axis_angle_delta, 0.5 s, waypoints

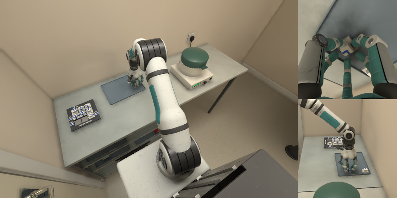R 688 -114 36, 0 0 -100, 98 -20 0, 39, tips 0 -28 146, 27 -9 147, 16 22 147, -16 22 146, -27 -9 147. Base. Camera 8 150 790, 52 -29 -80, -49 -87 0

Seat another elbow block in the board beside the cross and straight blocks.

position: 0.0 0.0 -0.6; rotation: -0.03 -0.97 -0.26 0.1; gripper: 2.4; thumb: 0.0 0.9 0.0; index: -1.0 0.3 -0.1; middle: -0.5 -0.7 0.0; ring: 0.5 -0.7 0.0; little: 0.8 0.2 0.0
base: 0.0 0.0 0.0
